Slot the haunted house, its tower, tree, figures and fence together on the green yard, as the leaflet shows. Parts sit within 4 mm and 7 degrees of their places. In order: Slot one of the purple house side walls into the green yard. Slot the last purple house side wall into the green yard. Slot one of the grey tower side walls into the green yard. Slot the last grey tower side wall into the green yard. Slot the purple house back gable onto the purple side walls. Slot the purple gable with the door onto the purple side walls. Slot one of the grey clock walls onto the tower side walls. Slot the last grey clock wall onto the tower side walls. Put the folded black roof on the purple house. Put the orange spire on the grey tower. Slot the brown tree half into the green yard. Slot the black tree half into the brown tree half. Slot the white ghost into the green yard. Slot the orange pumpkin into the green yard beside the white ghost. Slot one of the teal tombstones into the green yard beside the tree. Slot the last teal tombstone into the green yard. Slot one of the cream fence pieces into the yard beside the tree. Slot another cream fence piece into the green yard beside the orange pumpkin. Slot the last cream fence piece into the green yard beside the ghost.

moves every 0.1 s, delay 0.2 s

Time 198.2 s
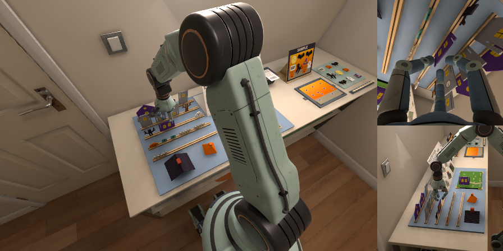C554 R470646368500600501456499590026t500479646i518510647m482510647e509529312

R501502500
hold
hold
R499508501498500499500t500504500i495497500m504498500
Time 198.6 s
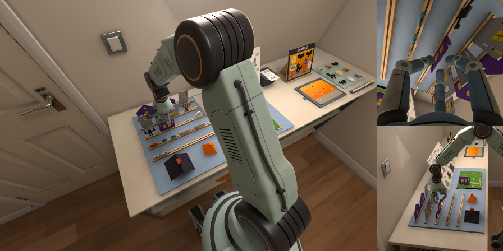C554 R470648368499600501457499590026t500479646i518510647m482510647e509530313

R498515501497500498500
R498515500497500499500t500504500i495497500m504497500
R499510500499500500500t500504501i495497500m505497500
R500505500t500504501i495497500
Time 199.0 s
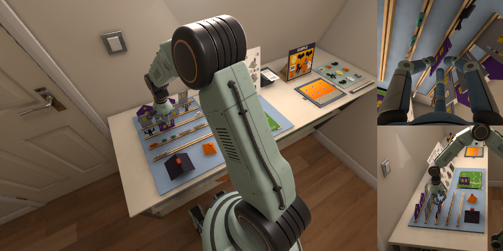C554 R469653368501600497457503590017t500483646i513508647m486508647e507534315

Rt500505500i495497500m505497500
Rt500506500i495497500m505497500
Rt500506500i495497500m505497500
Rt500501499i499499499m505497499
